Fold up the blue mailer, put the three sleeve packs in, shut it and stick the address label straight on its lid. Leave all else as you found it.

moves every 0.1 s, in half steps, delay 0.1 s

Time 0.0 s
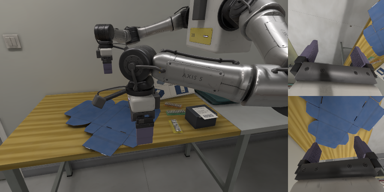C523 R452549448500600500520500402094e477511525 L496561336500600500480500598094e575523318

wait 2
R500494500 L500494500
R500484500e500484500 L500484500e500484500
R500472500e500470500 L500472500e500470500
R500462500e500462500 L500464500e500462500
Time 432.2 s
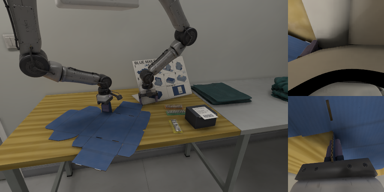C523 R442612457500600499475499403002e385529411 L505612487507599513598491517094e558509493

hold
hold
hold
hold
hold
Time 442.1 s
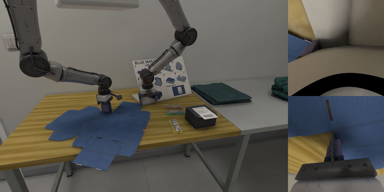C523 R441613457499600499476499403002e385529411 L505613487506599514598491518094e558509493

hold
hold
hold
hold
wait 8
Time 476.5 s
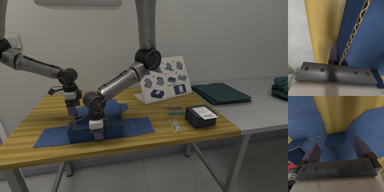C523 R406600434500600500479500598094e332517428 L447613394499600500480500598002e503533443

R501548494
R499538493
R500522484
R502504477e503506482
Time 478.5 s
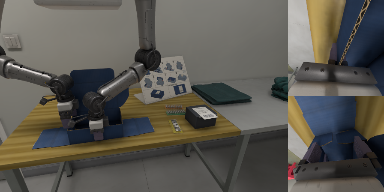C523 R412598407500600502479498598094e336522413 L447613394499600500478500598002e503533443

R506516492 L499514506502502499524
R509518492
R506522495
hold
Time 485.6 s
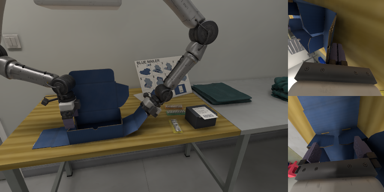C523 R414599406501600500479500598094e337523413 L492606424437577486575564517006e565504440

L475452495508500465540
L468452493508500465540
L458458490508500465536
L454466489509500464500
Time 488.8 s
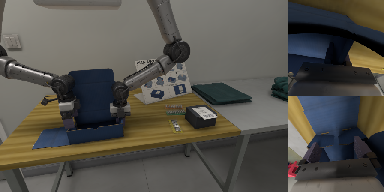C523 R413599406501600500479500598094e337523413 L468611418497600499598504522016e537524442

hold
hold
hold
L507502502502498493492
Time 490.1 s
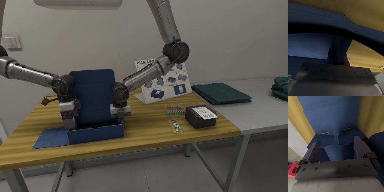C523 R414599406501600500479500598094e338523413 L469612419500600500598499522009e536525441

L500524500
hold
hold
L502530499
L502532499
hold
hold
L500534500
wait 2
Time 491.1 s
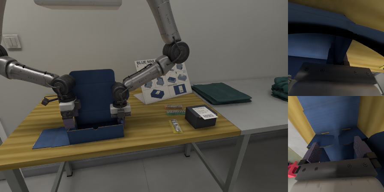C523 R414599406500600500479500598094e337523413 L469612419501600500598499522009e536525441

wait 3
L500524500
L502518499
L502516499
hold
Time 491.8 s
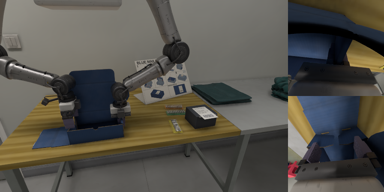C523 R414599406501600500479500598094e337523413 L469612419501600500598499522009e536525441

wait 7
L500522500
L500526500
hold
hold
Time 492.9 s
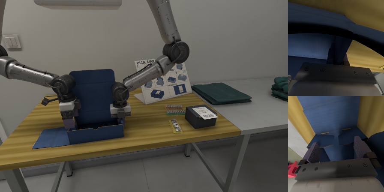C523 R414599406501600500479500598094e337523413 L469612419501600500598499522009e536525441

hold
L502530499
L502532499
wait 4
L500534500
hold
hold
hold
L502526499
L502518499500498500504
L502510499
L502504499
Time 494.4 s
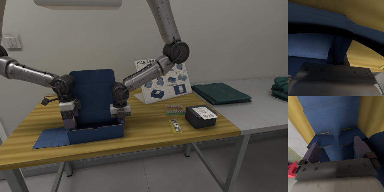C523 R414599406501600500479500598094e337523413 L469612419501600500598499522009e536525441

hold
L500502500
hold
hold
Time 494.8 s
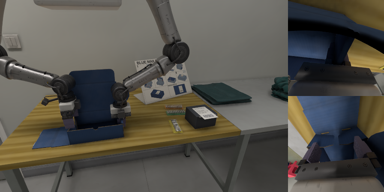C523 R414599406501600500479500598094e337523413 L469612419501600500597499523013e536525441

L500502500
L500504500
L500506500
hold
hold
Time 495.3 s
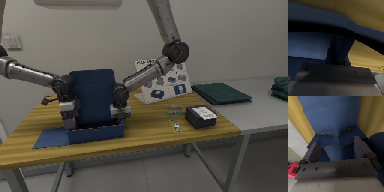C523 R414599406501600500479500598094e338523413 L469613419501600500597499523013e536525441

hold
L501504502500502500497
hold
L501504502500500500500
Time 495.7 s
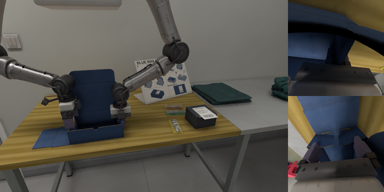C523 R414599406501600500479500598094e338523413 L469613419500600500597499522013e536525441

hold
L501502502500500500497
hold
hold
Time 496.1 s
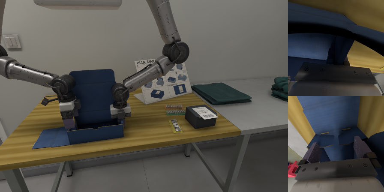C523 R414599406501600500479500598094e338523413 L469613419500600500598500522009e536525441

hold
L503508500
L503514500
L503520500
L503524500
L503526500
hold
hold
L503528500
L503530500
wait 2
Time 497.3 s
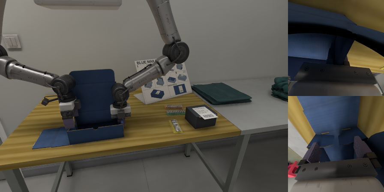C523 R414599406501600500479500598093e337523413 L469613419500600500598500522009e535525441

R496496501 L503526500
R492474499501498502460 L503522500
R476470494500478500460 L503520500
R459482485500456500460
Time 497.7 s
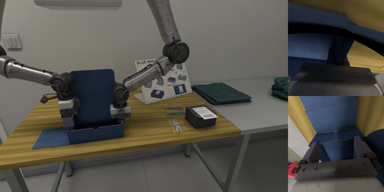C523 R413595406500600500476500597094e336522413 L469613419500600500598500522009e536525441

R445494478500444500460
R441500476500440500460
R440506477500438500460
R441510479500438500460
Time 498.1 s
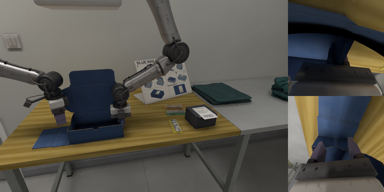C523 R401594401500600500438500579058e327516402 L469613419500600500598500522009e536525441

R441514482500440500460
R440518485500440500460
R439524489500438500464
R438530491500438500500
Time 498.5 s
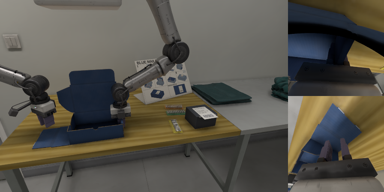C523 R388597397500600500409500542022e320509393 L469613419500600500598500522009e536525441

R438536494500440500500
R439538496500440500500
R443536498500442500500
R448532497500448500500
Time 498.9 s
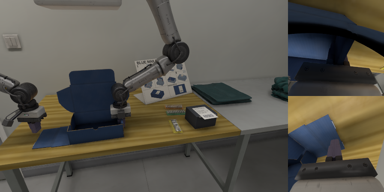C523 R375605396500600500400500497000e316503387 L469613419500600500598500522009e536525441

R467518498501468502500
hold
hold
hold
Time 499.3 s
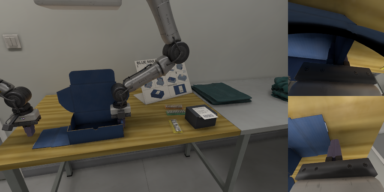C523 R369608396500600501403500477000e315502384 L469613419500600500598500522009e536525441

hold
R504526502
R507548502
R510540502
R507520502
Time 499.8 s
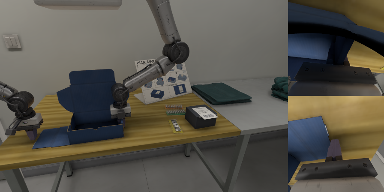C523 R371615396500600501403500478000e318505385 L469613419500600500598500522009e536525441

R511508504
R519498505
R517478504
R519456505
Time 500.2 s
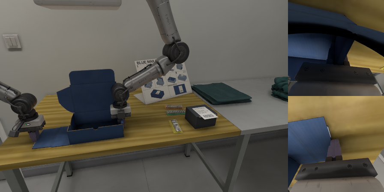C523 R372616397498600500403498478000e321508385 L469613419500600500598500522009e536525441

R529446507
R533448509501498494500
R515474503501498489500
R490506498504500483500
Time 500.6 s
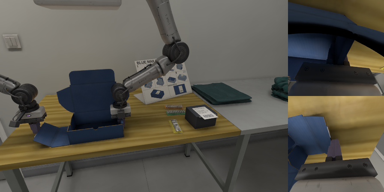C523 R376605397500600500403500477000e317504384 L469613419500600500598500522009e536525441

R475520495505500481500
R474522493505500481500
R481524495505500481500
R490528498505500481500
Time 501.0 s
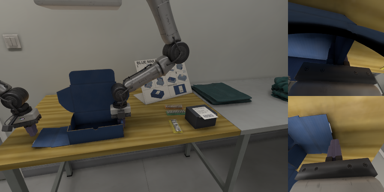C523 R371609396514599503404514478000e314501384 L469613419500600500598500522009e536525441

R496530501505500481500
R500528500505500481500
R514516504507500474500
R526500507508500465500
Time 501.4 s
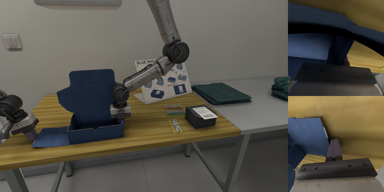C523 R371615396529595507407530479000e315502385 L469613419500600500598500522009e536525441

R528482505508500462500
R532470507508500462500
R538468508509500461500
R542470510510498458500
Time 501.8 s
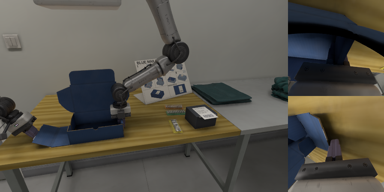C523 R376611398554583512419555482000e314500384 L469613419501600500598499522009e536525441

R531476506509500461500
R524482506509500464500
R524502506505500475500
R522522508503500487500
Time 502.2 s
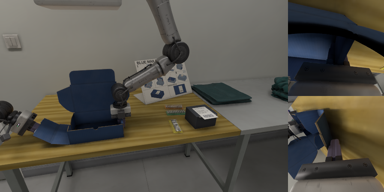C523 R383607399575564518437577486000e315502383 L469613419500600500598500522009e536525441

R524530506
R518528503
R511510501498500507500
R506488501496500514540
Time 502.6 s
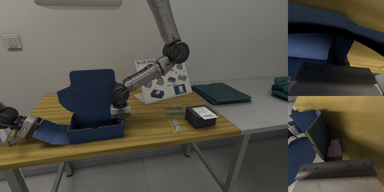C523 R387613400577562518440579486000e321508385 L469613419500600500598500522009e536525441

R506470501494500524540
R511460504493500532540
R515452506492500535540
R521452506492500535540
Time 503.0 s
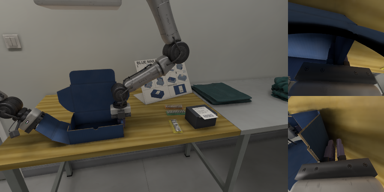C523 R389606400563576515426565483014e316503384 L469613419500600500598500522009e536525441

R526452507491500536540
R531452506491500536537
R539458509492500535500
R545466510492500535500
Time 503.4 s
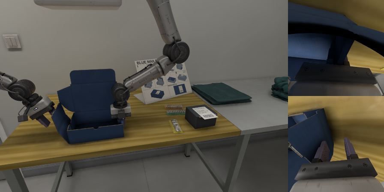C523 R396595402540591509411541480050e314501384 L469613419500600500598500522009e536525441

R549476512491500536500
R551486512491500536500
R558498514492500535500
R558506514494500531500
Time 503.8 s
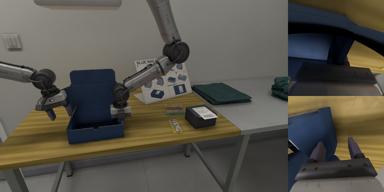C523 R406590404514599503404515478064e325511384 L469613419500600500598500522009e536525441

R540506511497498518500
hold
R500504500500500500500
hold
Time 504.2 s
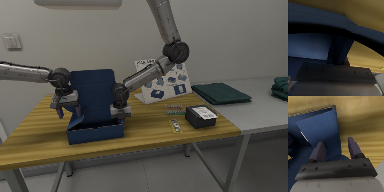C523 R413591406503600501403503477064e337519385 L469613419500600500598500522009e536525441

hold
R513522503498500504500
R522542505498500507500
R513550503499500506500
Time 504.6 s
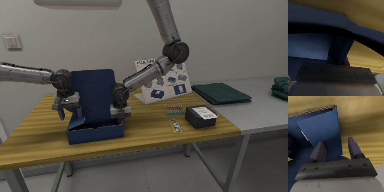C523 R415594406502600500403502477064e338520386 L469613419500600500598500522009e536525441

R494552499
R485552497
R485548497500500500460
R490542498500500500460
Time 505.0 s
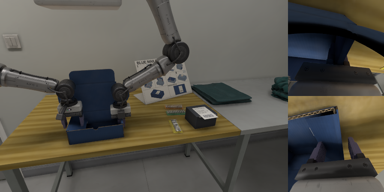C523 R414605406500600500403500477064e343523387 L469613419500600500598500522009e536525441

R494536499500500500460
R496522501
R494510499498500501460
R492504499498500501460
